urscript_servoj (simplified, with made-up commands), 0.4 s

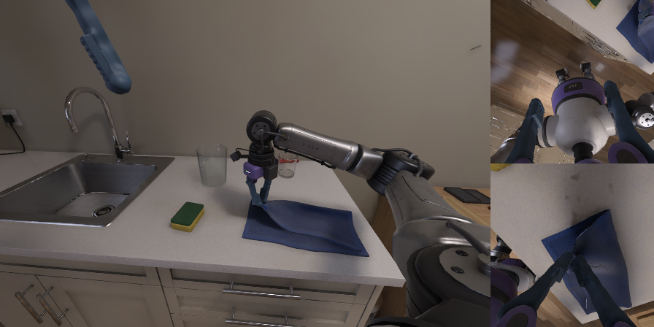R joints 73 69 -59 111 -90 107 40, 428 -382 91, 0 -1 -100, 0 -100 1, 3. L joints 157 2 -105 72 -23 102 -112, 307 -32 416, 0 0 -100, 0 -100 0, 100. Torso joints 211. Camera 110 -59 422, 69 -58 -44, -64 -77 0
right: servoj([1.2800, 1.2061, -1.0297, 1.9344, -1.5784, 1.8645, 0.6985])
right: rq_move(249)
left: servoj([2.7405, 0.0355, -1.8410, 1.2621, -0.4035, 1.7807, -1.9522])
left: rq_move(0)
set_torso([0.211])

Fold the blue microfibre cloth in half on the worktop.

right: servoj([1.1794, 1.1554, -1.0808, 2.0277, -1.6518, 1.7565, 0.9416])
right: rq_move(253)
